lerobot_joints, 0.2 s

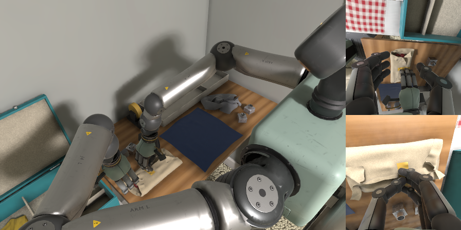R joints 94 -11 -114 72 -56 12 87, 503 168 39, 0 19 -98, 1 98 19, 0, tips 0 -2 143, 23 -2 145, 0 8 148, -23 -2 145. L joints 117 67 -119 123 -70 5 -33, 462 306 150, 13 -14 -98, 99 4 13, 59, tips 0 39 145, 23 -38 147, 0 -38 147, -23 -37 147. Torso joints 701. Base. Camera -5 495 886, 53 -50 -69, -70 -71 -3
{"right_j1.pos": 93.9, "right_j2.pos": -10.7, "right_j3.pos": -114.5, "right_j4.pos": 71.9, "right_j5.pos": -55.8, "right_j6.pos": 12.2, "right_j7.pos": 87.1, "right_grip.pos": 0, "right_thumb_x.pos": 0.0, "right_thumb_y.pos": -2.0, "right_thumb_z.pos": 143.4, "right_index_x.pos": 23.0, "right_index_y.pos": -1.9, "right_index_z.pos": 144.7, "right_middle_x.pos": 0.0, "right_middle_y.pos": 8.4, "right_middle_z.pos": 148.3, "right_ring_x.pos": -23.0, "right_ring_y.pos": -2.3, "right_ring_z.pos": 144.7, "left_j1.pos": 116.8, "left_j2.pos": 67.1, "left_j3.pos": -118.6, "left_j4.pos": 123.1, "left_j5.pos": -70.5, "left_j6.pos": 4.6, "left_j7.pos": -33.2, "left_grip.pos": 47, "left_thumb_x.pos": 0.0, "left_thumb_y.pos": 38.8, "left_thumb_z.pos": 145.4, "left_index_x.pos": 23.0, "left_index_y.pos": -37.7, "left_index_z.pos": 146.9, "left_middle_x.pos": 0.0, "left_middle_y.pos": -38.3, "left_middle_z.pos": 146.7, "left_ring_x.pos": -23.0, "left_ring_y.pos": -37.5, "left_ring_z.pos": 146.8, "t1.pos": 700.7, "forward.pos": 0.0, "left.pos": 0.0, "turn_left.pos": 0.0}

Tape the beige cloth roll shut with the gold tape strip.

{"right_j1.pos": 93.8, "right_j2.pos": -10.8, "right_j3.pos": -114.7, "right_j4.pos": 71.4, "right_j5.pos": -55.8, "right_j6.pos": 12.3, "right_j7.pos": 86.8, "right_grip.pos": 0, "right_thumb_x.pos": 0.0, "right_thumb_y.pos": 8.1, "right_thumb_z.pos": 137.9, "right_index_x.pos": 23.0, "right_index_y.pos": -5.5, "right_index_z.pos": 143.7, "right_middle_x.pos": 0.0, "right_middle_y.pos": -3.7, "right_middle_z.pos": 143.0, "right_ring_x.pos": -23.0, "right_ring_y.pos": -5.6, "right_ring_z.pos": 143.3, "left_j1.pos": 116.8, "left_j2.pos": 67.0, "left_j3.pos": -118.6, "left_j4.pos": 122.9, "left_j5.pos": -70.5, "left_j6.pos": 4.7, "left_j7.pos": -33.3, "left_grip.pos": 47, "left_thumb_x.pos": 0.0, "left_thumb_y.pos": 39.2, "left_thumb_z.pos": 145.4, "left_index_x.pos": 23.0, "left_index_y.pos": -37.7, "left_index_z.pos": 146.9, "left_middle_x.pos": 0.0, "left_middle_y.pos": -38.1, "left_middle_z.pos": 146.9, "left_ring_x.pos": -23.0, "left_ring_y.pos": -37.6, "left_ring_z.pos": 146.9, "t1.pos": 700.3, "forward.pos": 0.0, "left.pos": 0.0, "turn_left.pos": 0.0}
